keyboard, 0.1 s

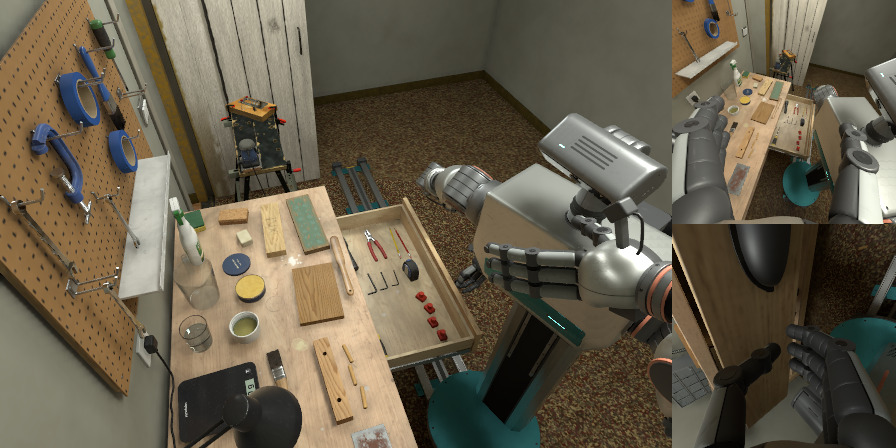R 399 1269 933, -70 65 -31, 59 76 26, 6, tips 0 -13 145, 23 11 146, 0 11 147, -23 12 147. L 261 439 387, -39 43 81, 89 -3 45, 126, tips 0 76 145, 23 -74 147, 0 -74 147, -23 -74 147. Base. Camera 1318, -3 71 71, 100 4 0

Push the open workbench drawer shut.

R> a3 s1 x1
